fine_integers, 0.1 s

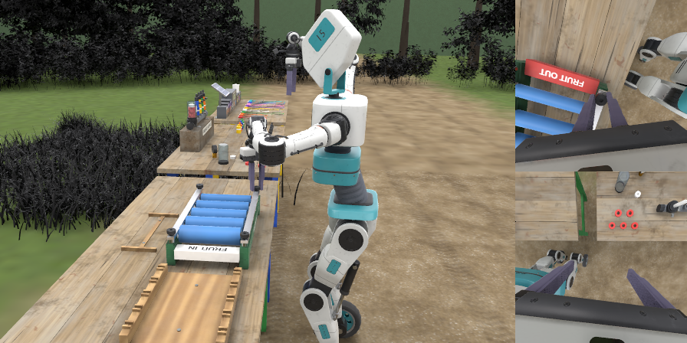R 309 -403 427, 0 0 -100, 0 -100 0, 128. L 342 215 116, 0 0 -100, -83 -56 0, 27. Base. Camera -45 1922 721, 21 -93 -29, -97 -22 1
30933,-40324,42655,-31404,-10,5,12800,34185,21466,11576,27740,-14703,65,2654,0,0,0

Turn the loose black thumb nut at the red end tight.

30910,-40302,42668,-31410,-8,4,12800,34068,21545,11576,25419,-18417,60,0,5,4,0
